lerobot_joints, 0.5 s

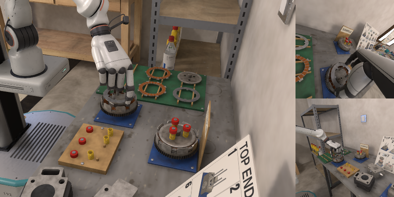R joints 27 9 103 -32 40 24, 601 -306 891, 0 0 -100, 68 -73 0, 68, tips 22 5 177, 22 126 178, 9 64 89, -15 61 79, -31 59 72. Torso joints 335. Camera 804 -1033 1374, -12 82 -56, 98 17 5
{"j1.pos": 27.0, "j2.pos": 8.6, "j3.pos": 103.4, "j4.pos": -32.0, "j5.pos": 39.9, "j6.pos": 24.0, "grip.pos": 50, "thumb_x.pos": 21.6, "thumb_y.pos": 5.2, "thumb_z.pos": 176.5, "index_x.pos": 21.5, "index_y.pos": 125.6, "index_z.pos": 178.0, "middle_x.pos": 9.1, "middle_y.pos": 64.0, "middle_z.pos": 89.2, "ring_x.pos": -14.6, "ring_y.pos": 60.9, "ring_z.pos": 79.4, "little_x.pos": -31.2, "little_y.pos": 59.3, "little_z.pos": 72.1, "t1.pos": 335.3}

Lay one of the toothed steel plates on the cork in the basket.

{"j1.pos": 27.0, "j2.pos": 9.1, "j3.pos": 103.9, "j4.pos": -32.7, "j5.pos": 38.7, "j6.pos": 24.4, "grip.pos": 39, "thumb_x.pos": 22.2, "thumb_y.pos": 16.8, "thumb_z.pos": 176.7, "index_x.pos": 22.0, "index_y.pos": 115.4, "index_z.pos": 178.9, "middle_x.pos": 9.1, "middle_y.pos": 63.3, "middle_z.pos": 88.8, "ring_x.pos": -14.9, "ring_y.pos": 61.4, "ring_z.pos": 79.0, "little_x.pos": -30.5, "little_y.pos": 59.2, "little_z.pos": 72.1, "t1.pos": 335.3}
